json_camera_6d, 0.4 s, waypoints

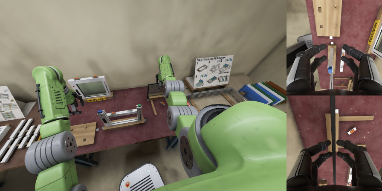R 159 -90 905, 0 67 74, 19 73 -65, 13, tips 18 -16 145, 18 13 144, -18 14 144, -18 -14 144. L -409 81 601, 0 66 75, -18 -74 65, 40, tips 18 28 147, 18 -28 146, -18 -29 146, -18 28 147. Base. Camera 793, 0 -66 -75
{"right": {"position": [0.159, -0.090, 0.905], "rotation": [0.981, -0.144, 0.130, 0.194, 0.731, -0.655], "gripper": 0.013, "thumb": [0.018, -0.016, 0.145], "index": [0.018, 0.013, 0.144], "middle": [-0.018, 0.014, 0.144], "ring": [-0.018, -0.014, 0.144]}, "left": {"position": [-0.409, 0.081, 0.601], "rotation": [-0.983, 0.134, -0.124, -0.182, -0.738, 0.650], "gripper": 0.040, "thumb": [0.018, 0.028, 0.147], "index": [0.018, -0.028, 0.146], "middle": [-0.018, -0.029, 0.146], "ring": [-0.018, 0.028, 0.147]}, "base": [0.000, 0.000, 0.000]}

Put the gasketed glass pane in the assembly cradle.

{"right": {"position": [0.158, -0.080, 0.916], "rotation": [0.981, -0.144, 0.129, 0.193, 0.733, -0.652], "gripper": 0.024, "thumb": [0.018, -0.020, 0.147], "index": [0.018, 0.020, 0.147], "middle": [-0.018, 0.020, 0.146], "ring": [-0.018, -0.020, 0.147]}, "left": {"position": [-0.409, 0.082, 0.601], "rotation": [-0.983, 0.135, -0.122, -0.182, -0.738, 0.650], "gripper": 0.041, "thumb": [0.018, 0.028, 0.147], "index": [0.018, -0.028, 0.146], "middle": [-0.018, -0.028, 0.146], "ring": [-0.018, 0.028, 0.147]}, "base": [0.000, 0.000, 0.000]}
